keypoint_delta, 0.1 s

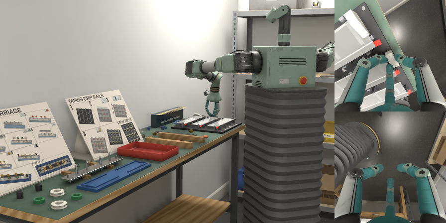R 760 387 2721, 2 100 -6, 86 2 51, 37, tips 0 -27 146, 23 14 147, -23 13 146. L 290 467 2782, -5 99 13, 46 -9 88, 16, tips 0 19 147, 11 -8 146, -12 -9 145. Base. Camera 505, 0 16 99, 100 0 0

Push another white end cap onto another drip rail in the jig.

R500500500496500498504500503t500501500i500500500m500500500 L500502498494501485508498512t500492497i500506498m499505499 B500500500
